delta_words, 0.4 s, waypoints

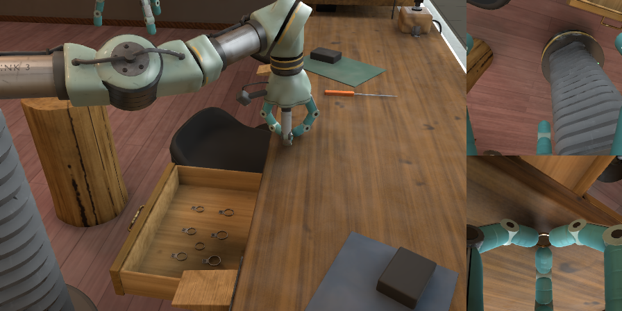R 103 453 729, 8 100 3, 18 -4 98, 14, tips 0 -15 131, 12 7 132, -14 7 132. L -223 270 943, 0 100 0, 56 0 -83, 142, tips 0 82 147, 71 -41 147, -71 -41 147. Camera 670, -1 56 83, 100 2 0

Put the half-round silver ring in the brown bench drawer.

R left 24 up 43 near 2 cw 5 close 14t500502499i497498498m505498497 L left 1
